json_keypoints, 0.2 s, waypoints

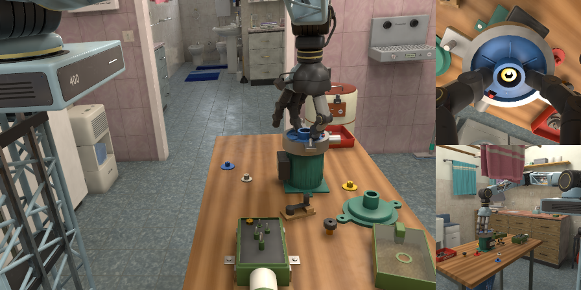R 644 185 162, 0 3 -100, -49 87 3, 37, tips 0 -30 175, 30 94 177, 0 30 178, -30 94 177. Base. Camera 486 -658 488, -8 92 -39, 100 6 -7
{"arm": {"points": [644.6, 181.9, 281.8, 658.0, 160.2, 161.1, 630.1, 209.9, 162.5], "thumb": [0.0, -30.4, 175.0], "index": [30.3, 93.8, 177.1], "middle": [0.0, 29.8, 177.7], "ring": [-30.3, 93.9, 177.1]}, "base": [0.0, 0.0, 0.000]}

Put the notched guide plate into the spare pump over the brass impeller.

{"arm": {"points": [644.9, 181.9, 284.6, 661.1, 154.9, 163.7, 627.2, 215.3, 165.6], "thumb": [0.0, -38.4, 176.0], "index": [30.3, 113.8, 166.1], "middle": [0.0, 35.8, 177.7], "ring": [-30.3, 110.9, 168.1]}}
